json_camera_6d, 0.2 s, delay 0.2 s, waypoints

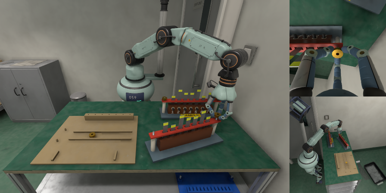R 339 83 618, 1 89 46, 98 9 -19, 23, tips 0 -20 146, 16 10 146, -18 9 146. Base. Camera 493, 0 -88 -47
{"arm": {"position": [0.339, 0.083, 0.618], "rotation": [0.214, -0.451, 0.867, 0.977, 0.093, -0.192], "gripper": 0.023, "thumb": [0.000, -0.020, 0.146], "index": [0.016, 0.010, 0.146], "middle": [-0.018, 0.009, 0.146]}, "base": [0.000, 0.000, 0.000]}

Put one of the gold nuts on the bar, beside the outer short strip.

{"arm": {"position": [0.339, 0.090, 0.622], "rotation": [0.214, -0.450, 0.867, 0.977, 0.093, -0.192], "gripper": 0.009, "thumb": [0.000, -0.011, 0.142], "index": [0.006, 0.004, 0.141], "middle": [-0.005, 0.002, 0.140]}, "base": [0.000, 0.000, 0.000]}
